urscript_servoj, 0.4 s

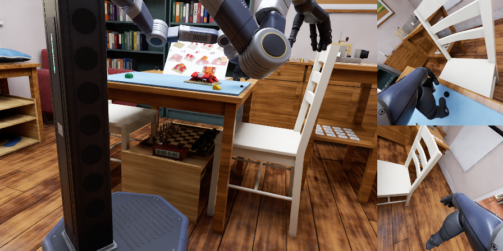R joints 60 47 -44 114 32 -106 21, 464 -344 929, 0 0 -100, 97 -26 0, 96, tips 15 -12 123, 21 106 124, 4 106 125, -13 107 122, -28 104 102. L joints 11 59 -69 55 28 -53 40, 679 47 757, 8 0 -100, -99 13 -8, 21, tips 17 -22 106, 17 -72 108, 7 -44 74, -10 -40 66, -22 -39 59. Torso joints 497. Base. Camera -354 -759 912, 63 72 -30, 76 -64 5
servoj([1.0436, 0.8215, -0.7690, 1.9893, 0.5600, -1.8434, 0.3694]) # right
rq_move(0) # right
set_thumb([0.015, -0.012, 0.123]) # right
set_index([0.021, 0.106, 0.124]) # right
set_middle([0.004, 0.106, 0.125]) # right
set_ring([-0.013, 0.107, 0.122]) # right
set_little([-0.028, 0.104, 0.102]) # right
servoj([0.1948, 1.0355, -1.2084, 0.9542, 0.4869, -0.9283, 0.7026]) # left
rq_move(198) # left
set_thumb([0.017, -0.022, 0.106]) # left
set_index([0.017, -0.072, 0.108]) # left
set_middle([0.007, -0.044, 0.074]) # left
set_ring([-0.010, -0.040, 0.066]) # left
set_little([-0.022, -0.039, 0.059]) # left
set_torso([0.497])
set_base([0.000, 0.000, 0.0000])

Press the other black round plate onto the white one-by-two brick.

servoj([0.1795, 0.9960, -1.2086, 0.8991, 0.4690, -0.8566, 0.6962]) # left
rq_move(222) # left
set_thumb([0.017, -0.027, 0.106]) # left
set_index([0.018, -0.063, 0.108]) # left
set_little([-0.021, -0.039, 0.059]) # left
set_base([0.000, 0.000, 0.0001])
